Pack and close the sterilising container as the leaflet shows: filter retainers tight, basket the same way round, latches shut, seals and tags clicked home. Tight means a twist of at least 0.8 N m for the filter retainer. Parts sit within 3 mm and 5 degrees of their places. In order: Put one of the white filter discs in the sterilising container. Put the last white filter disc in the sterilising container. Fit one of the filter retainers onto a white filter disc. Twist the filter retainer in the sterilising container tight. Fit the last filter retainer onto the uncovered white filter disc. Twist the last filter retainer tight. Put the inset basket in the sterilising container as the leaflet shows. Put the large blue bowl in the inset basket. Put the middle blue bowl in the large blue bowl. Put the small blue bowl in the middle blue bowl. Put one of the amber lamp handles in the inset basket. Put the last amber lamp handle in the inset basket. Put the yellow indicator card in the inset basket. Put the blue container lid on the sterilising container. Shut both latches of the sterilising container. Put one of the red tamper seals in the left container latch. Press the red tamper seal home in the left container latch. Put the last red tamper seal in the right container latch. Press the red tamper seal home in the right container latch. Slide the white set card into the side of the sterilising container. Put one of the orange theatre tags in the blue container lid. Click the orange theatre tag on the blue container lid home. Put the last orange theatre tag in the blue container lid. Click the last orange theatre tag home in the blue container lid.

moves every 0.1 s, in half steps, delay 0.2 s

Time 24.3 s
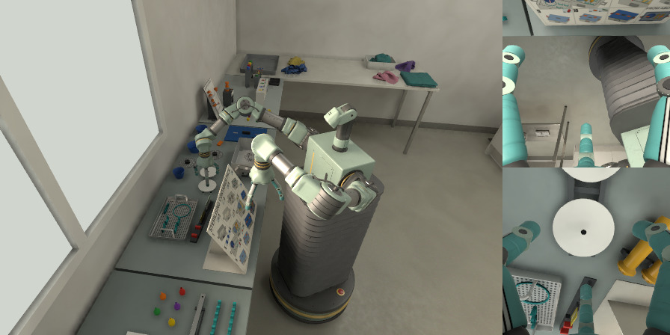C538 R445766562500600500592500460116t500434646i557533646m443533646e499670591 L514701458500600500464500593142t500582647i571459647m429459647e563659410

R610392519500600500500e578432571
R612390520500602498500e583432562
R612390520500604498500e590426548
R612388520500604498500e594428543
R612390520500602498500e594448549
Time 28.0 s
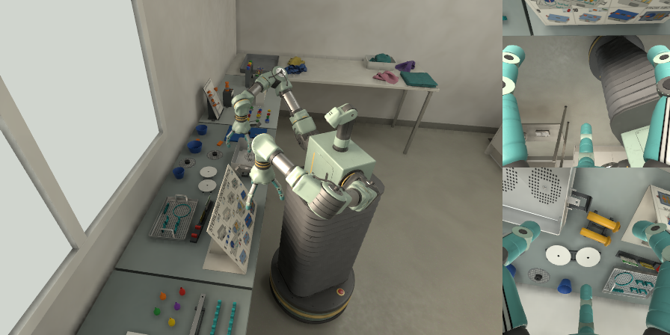C538 R491719571500600500465500406116t500434646i557533646m443533646e538646622 L514701458500600500464500593142t500582647i571459647m429459647e562659410

R398604480500400500500
R396606480500398502500
R396606480500396502500
R394606479498396502500
R396604480498398502500e415588436
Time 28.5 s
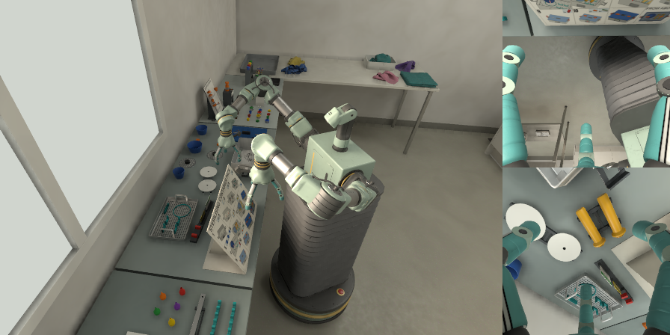C538 R471740567501600500530500405116t500434646i557533646m443533646e518656613 L514701458500600500464500593142t500582647i571459647m429459647e562659410

R403596483498406502500e424590440
R415584485499418504500e438582442
R437562488499438504500e455566452
R459542490500456502500
R479520493500476502500
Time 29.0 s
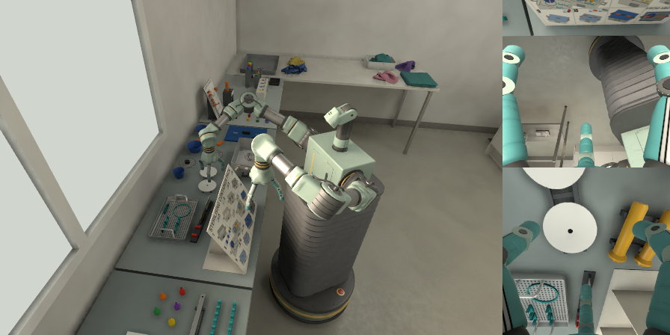C538 R448762563501600500586499449116t500434646i557533646m443533646e501673600 L514701458500600500464500593142t500582647i571459647m429459647e563659410

hold
hold
hold
hold
R518482503500514500500
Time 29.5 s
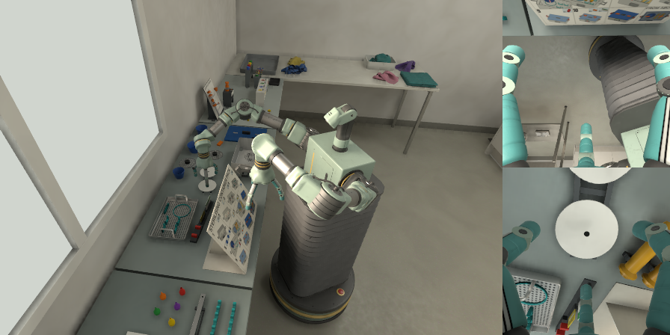C538 R443768562500600500595500467116t500434646i557533646m443533646e498679595 L514701458500600500464500593142t500582647i571459647m429459647e563659410

R536462506500532500500
R565434512500558500500
R587412514500578500500
R605398516500592500500
R611392517500600500500e573426562
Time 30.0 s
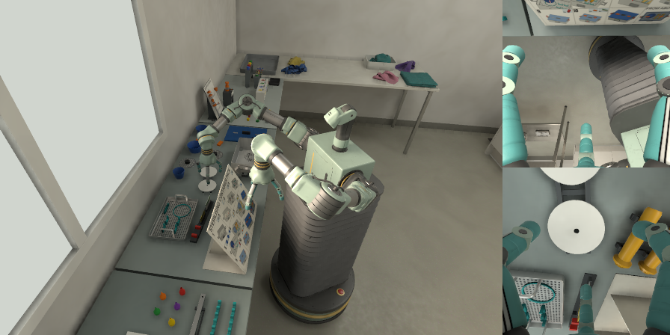C538 R449761563500600500585500447116t500434646i557533646m443533646e501673599 L514701458500600500464500593142t500582647i571459647m429459647e563659410

R612390520500602500500e580432561
R612388520500604498500e584436558
R612388520500604498500e587440550
R612390520500604498500e590444544
R604398518500594498500e586452536
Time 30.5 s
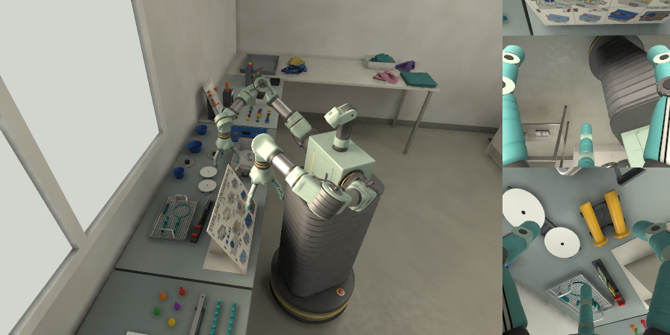C538 R472738567499600499527500404116t500434646i557533646m443533646e518657614 L514701458500600500464500593142t500582647i571459647m429459647e563659409

R591410514500584498500e577460528
R569430511500564498500
R549452508500544498500
R528472504500524498500
hold
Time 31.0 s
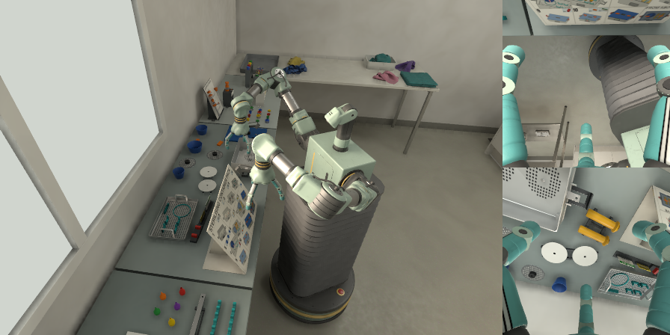C538 R492719571499600499465499406116t500434646i557533646m443533646e537647623 L514701458500600500464500593142t500582647i571459647m429459647e562659410

hold
hold
hold
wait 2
R502496498
hold
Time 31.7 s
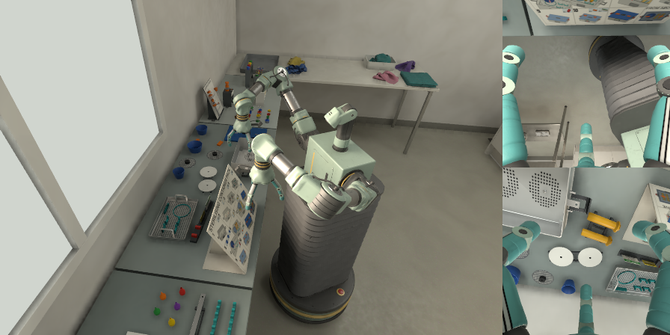C538 R494717571500600500458499409116t500434646i557533646m443533646e540646624 L514701458500600500464500593142t500582647i571459647m429459647e562659410

hold
R502496498
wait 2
R491510505500484498500
R474524510500464498500
R450548521500432500500
R431566530500406500500
R418582536500386500500
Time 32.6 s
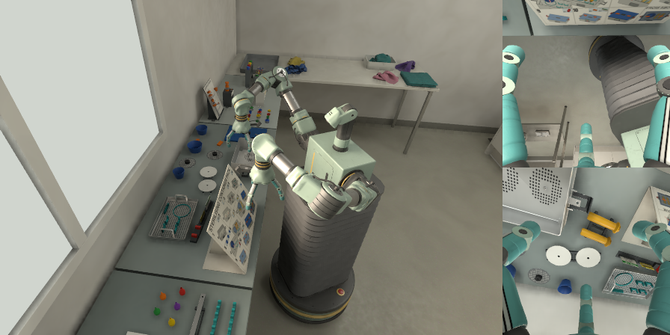C538 R492719572500600500466500406116t500434646i557533646m443533646e538647623 L514701458500600500464500593142t500582647i571459647m429459647e562659410

R411588539502376502500
R409590540500370502500
R407590540500368502500
R409590540500370502500e432566479
R409588538500372502500e433568475
